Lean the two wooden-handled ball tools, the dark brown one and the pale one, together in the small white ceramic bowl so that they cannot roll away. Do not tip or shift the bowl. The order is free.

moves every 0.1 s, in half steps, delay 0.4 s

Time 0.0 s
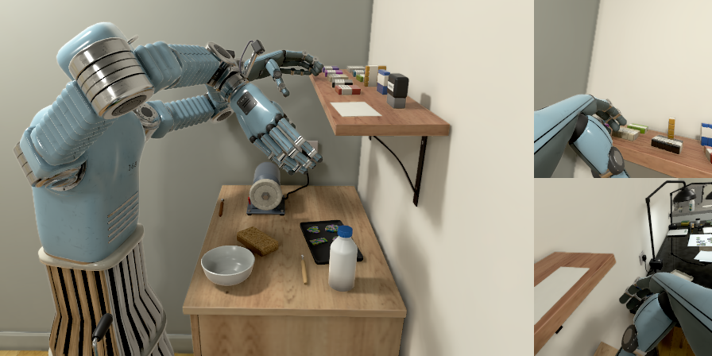C522 R515560455567563539529526408108t516523626i525655627m507655627r489656622l472656603e441521407 L522541538569558457429541442108t516477626i525345627m507345627r489344622l472344603e456572599

hold
L496490487504504501500
L494474468511508504500
L492458447517512505500
R498500498 L489446431523518509500
L489446431523518509500e537434456
Re500502498 L489454443519516506500e518436469
L492470466512510502500e508460481
L496486487504504501500
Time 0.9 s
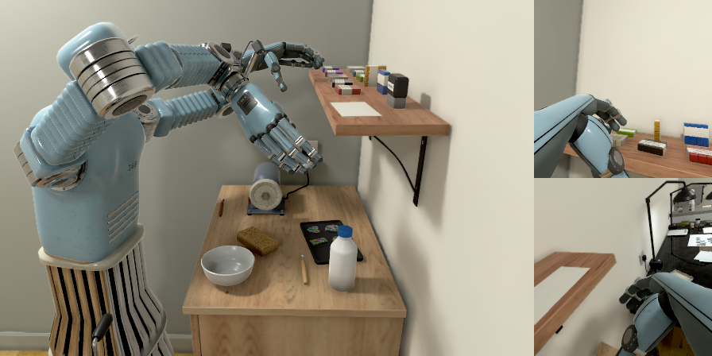C522 R515560455567563539529526408108t516523626i525655627m507655627r489656622l472656603e442521407 L520535529564564458424544451108t516477626i525345627m507345627r489344622l472344603e461566594

L498498498
hold
hold
Li499500500m500502500
Li497500500m499522502r500512503l500503502
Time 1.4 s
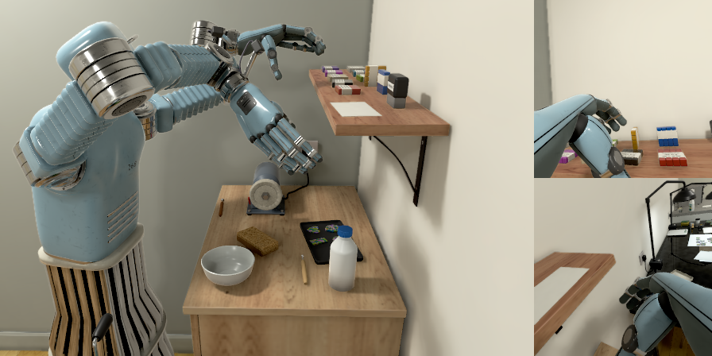C522 R515560455567563539529526408108t516523626i525655627m507655627r489656622l472656603e442521407 L518527519557572461418545465108t516477626i525345627m507345627r489344622l472344603e467553586

Li494500500m498556492r499548501l502530515
Li493500500m500573472r500579478l507571508
Lm502560455r501575450l509587473
Li497500500r501543452l504560449
Lr501514472l502524457
Lm500503494r501503492l501504481
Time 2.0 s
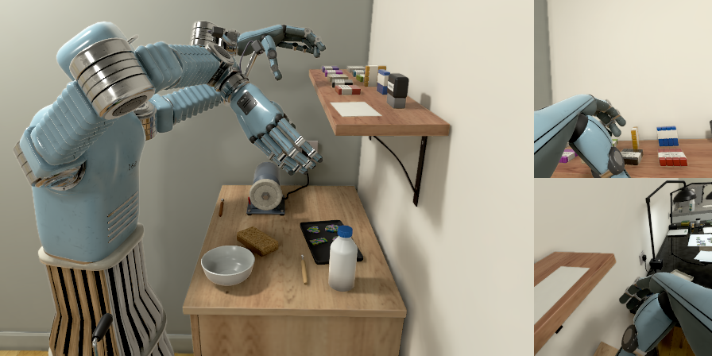C522 R515560455567563539529526408108t516523626i525655627m507655627r489656622l472656603e442521407 L518527519557572460418545464103t516477626i522345627m505370628r488361626l472352609e467554586

Lr501501497l502501497
Lr501500498l502500497
Lt500499500i500502500l501499494
L496500497506504499500t500492501i500512500
L492500490512508500500t500490502i500512500
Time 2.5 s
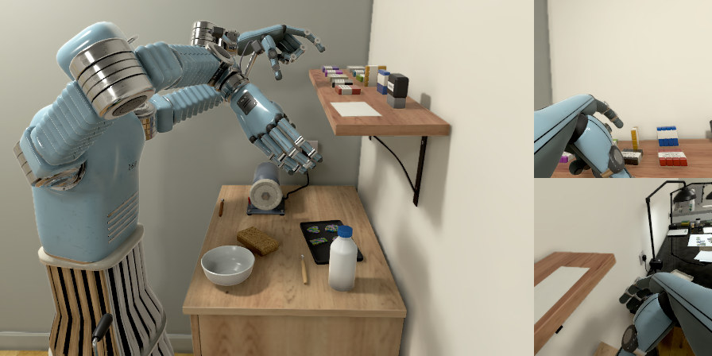C522 R515560455567563539529526408108t516523626i525655627m507655627r489656622l472656603e442521407 L518527519557572460418545464073t516477627i516345627m507430583r490437574l479440569e467554586

L487500485520512500500t500489500i500512500l501500499
L481502480527516499500t500487500i500512500
L480502478531518500500t500489500i500512500
L480502478531520500500t500494500i500512500
L480502478531520498500t500496498i500512500
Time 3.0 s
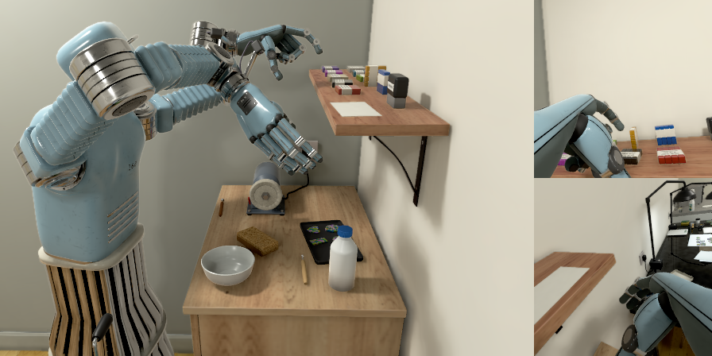C522 R515560455567563539529526408108t516523626i525655627m507655627r489656622l472656603e442521407 L517527518556574462417547469061t516471627i516355627m507431582r491437572l479439563e466553587

L480504478533518498500t500496498i500512500
L482508476533518500500t500492500i500512500
L484512477531518500500t500488500i500512500
L488522477532518502500t500488500i500505500
L492530478532518502500t500488499i500504500
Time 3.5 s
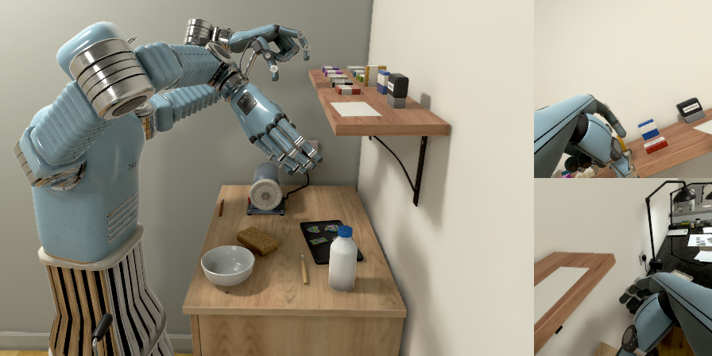C522 R515560455567563539529526408108t516523626i525655627m507655627r489656622l472656603e442521407 L512528513552582475415553497040t516459628i516373627m507431582r491437572l479439563e465551588

L496542479532516502500t500488499i500502500
L502554480534514505500t499496500i500501500
L510566482534512505500i500504500m500501498r500500498l501500498
L518580483534510505500t499495499i500501500m500501500r499500500l501500500
L523592484533508507500t499496499
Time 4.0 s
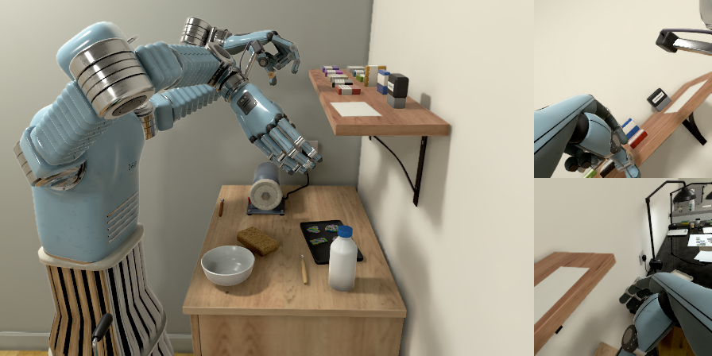C522 R515560455567563539529526408108t516523626i525655627m507655627r489656622l472656603e442521407 L508533507548587493417548528019t517444628i516387627m507431582r491437572l479439563e465549587

L527598487531506506500t499496499i500499500r500500501
L529600487527502505500t499500500i500501500e516532489
L528602483526500505500t499499500i500502500m501501497r500500498l501500498e522532480
L527600479526500503500t499500500i500499500m500501500r499500500l501500500
L525600476526498503500t499497500i500502500m500501498r500500499l500500499
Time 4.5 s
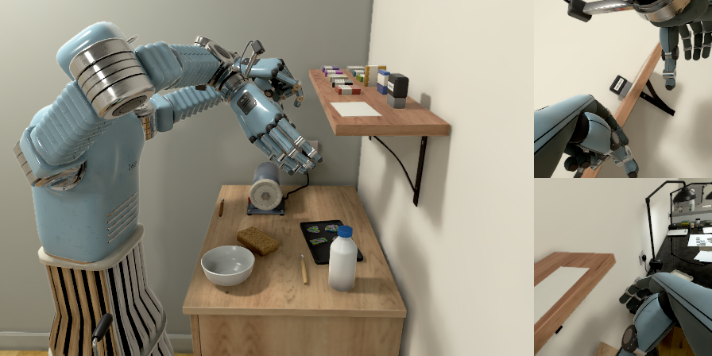C522 R515560455567563539529526408108t516523626i525655627m507655627r489656622l472656603e442521407 L512553504545588517419532550010t517437627i516389627m507431582r490437571l480439562e468554585

L518598469522496500500m500501496r500500497l500500497
L512600462521492498500
L509596455519490496500t499498499i500498500m500500501r500500502l501500502
L506592448518488493500r500500503l501500502
L501578451513488494500l501500502e522540417
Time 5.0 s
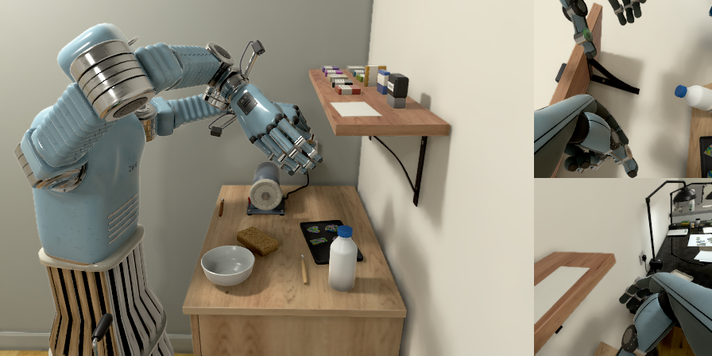C522 R515560455567563539529526408108t516523626i525655627m507655627r489656622l472656603e442521407 L520581500541582539418514556009t517436627i516390627m507431581r490437571l479439562e475564577

L499560461511492496500l501500501
L498536477507494495500
L498516491
L500502500t500501500
Lt500501500
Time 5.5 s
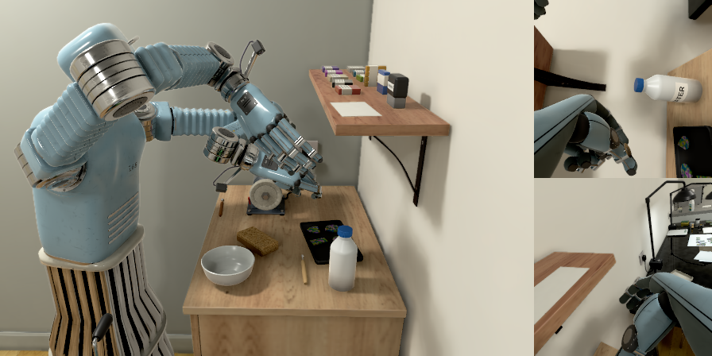C522 R515560455567563539529526408108t516523626i525655627m507655627r489656622l472656603e442521407 L522606488539572557414508550008t517434626i516389627m506430581r491437571l479439562e484577556

Lt501500500
L500500500t500499500
hold
Re500492500 Le498494502
Lt499500500
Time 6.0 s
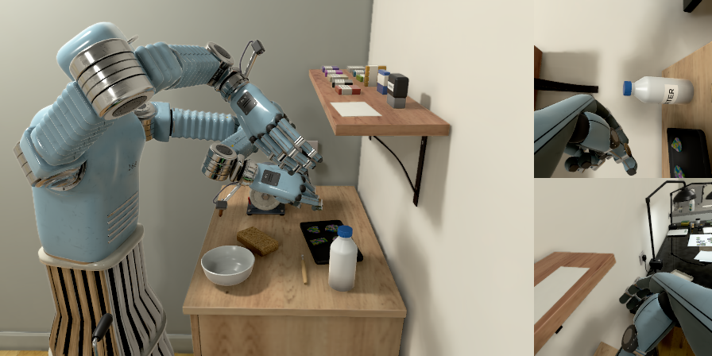C522 R515560455567563539529526408108t516523626i525655627m507655627r489656622l472656603e442521407 L522611486539569560412508547008t517434627i516389627m506430581r491437571l480439563e485580550

Re500488500 L498500500e493490503
R500504500e502486500 Le493488503
Re502484500 L500500500e491486502
Re502484500 Le491488502
Re502480500 Le491484502
Re502480500 Le489482502
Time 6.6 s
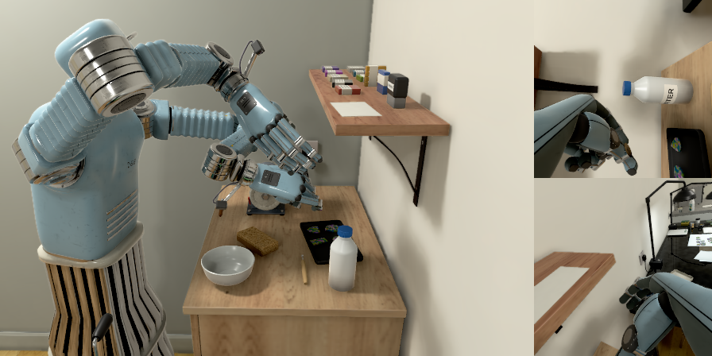C522 R515560455567563539529526408108t516523626i525655627m507655627r489656622l472656603e442519407 L522611486539570560412508548008t517434627i516389627m506430581r491437571l480439563e484579551

Re504478501 Le489482502
Re504478503 Le487480502
Re506476503 Le487480502
Re506476503 Le488478500
Re506476503 Le488478500
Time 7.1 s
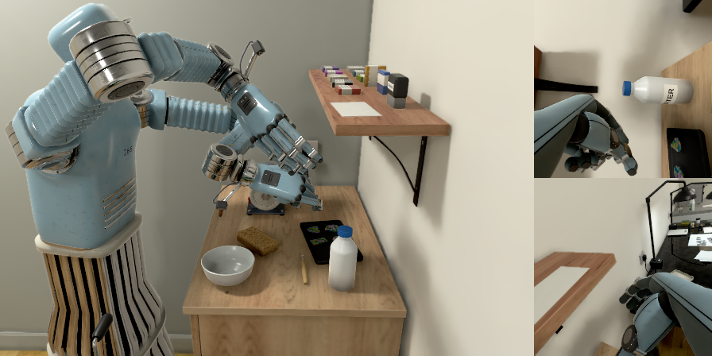C522 R515560455567563539529526408108t516523626i525655627m507655627r489656622l472656603e442514407 L522611486539570560412508548008t517434627i516389627m506430581r491437571l480439563e481574551

Re506478503 Le488478500
Re506478503 Le488478500
R498500500e506478503 Le488478498
Re507478504 Le488480498
Re507480504 Le488478498
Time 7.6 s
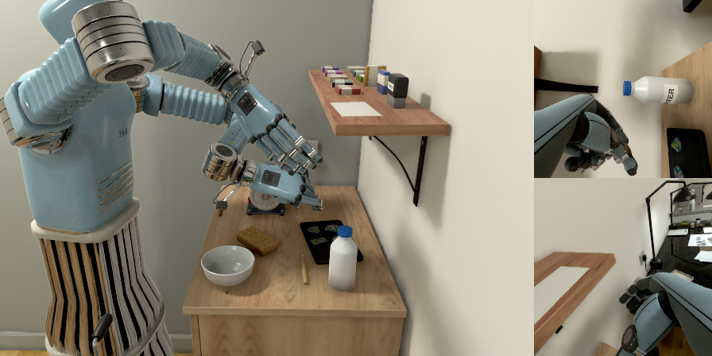C522 R515560455567563539529526408108t516523626i525655627m507655627r489656622l472656603e443508408 L522611486539569560412508547008t517434627i516389627m506430581r491437571l480439563e478568551

Re507480504 Le488478498
Re507480505 Le489478496
Re507480505 Le489478496
Re507480505 Le489478496
Re507482505 Le489478496
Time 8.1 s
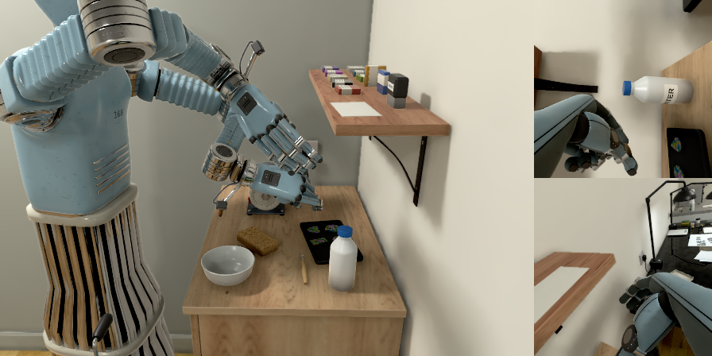C522 R515560455567563539529526408108t516523626i525655627m507655627r489656622l472656603e445502409 L522611486539570560412508547008t517434627i516389627m506430581r491437571l480439563e475562550

Re507482505 Le489478496
R498498500e507482505 L500498500e489478494
Re506486503 Le491482496
Re506490503 L498498500e493486496
Re504492503 Le494488497
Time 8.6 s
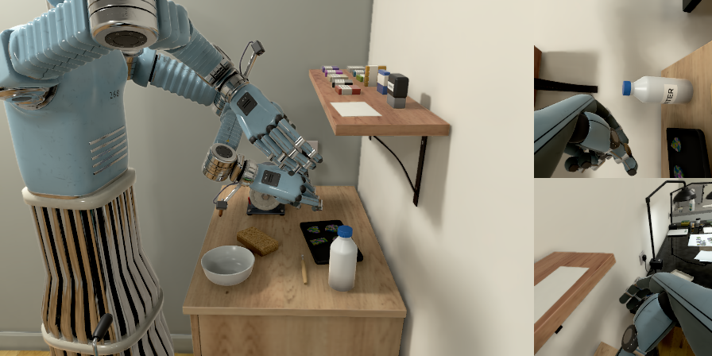C522 R515560455567563539529526408108t516523626i525655627m507655627r489656622l472656603e447496410 L522611486539570560412508547008t517434627i516389627m506430581r491437571l480439563e472556548

Re504492503 Le496490499
L500498500
Re502494502 L500496500e498494500
hold
hold
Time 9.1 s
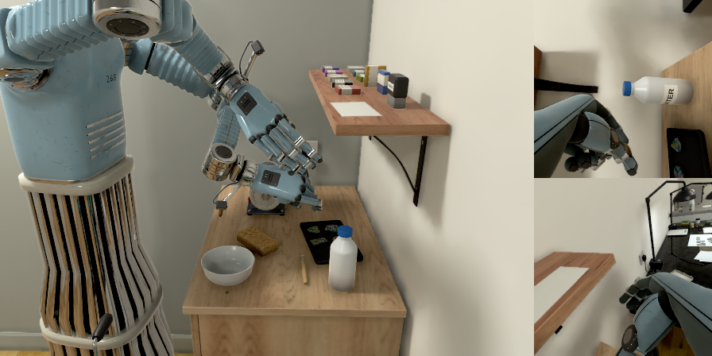C522 R515560455567563539529526408108t516523626i525655627m507655627r489656622l472656603e449493411 L522611486539570560412508548008t517434627i516389627m506430581r491437571l480439563e469552547

hold
hold
L500518492502502500500
L497538483506502501500
R500498500 L497554475508502502500
